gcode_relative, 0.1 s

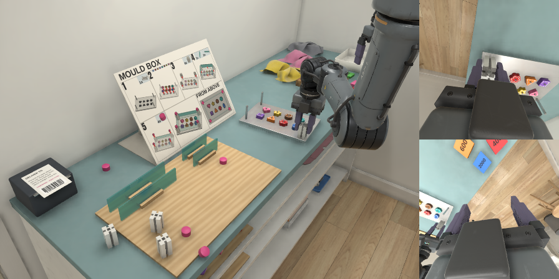R 619 -169 197, 0 0 -100, 0 -100 0, 94. L 438 158 49, 0 0 -100, 70 71 0, 32. Base. Camera -431 673 655, 81 -18 -57, -21 -98 1

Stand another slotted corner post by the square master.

T2 G91 G1 X-0.8 Y1.5 Z10.1 A0.0 B0.0 C0.0 S40.5
